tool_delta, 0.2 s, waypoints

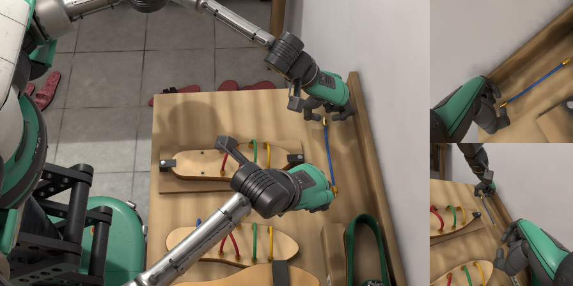R 115 819 395, 0 100 0, 80 0 60, 8, tips 18 31 106, 18 63 108, 6 43 74, -10 40 66, -22 39 59. L 210 922 641, 0 100 -1, -100 0 2, 11, tips 17 -28 106, 18 -65 108, 6 -43 74, -10 -40 66, -22 -39 60. Base. Camera 1813, -3 84 54, 100 3 0

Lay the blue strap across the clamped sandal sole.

R500500500500500500501t499500500i500500500m500500500r500500500l500500500 L500501510t500500500i499500500m500500500r500500499l501500500 B500500500
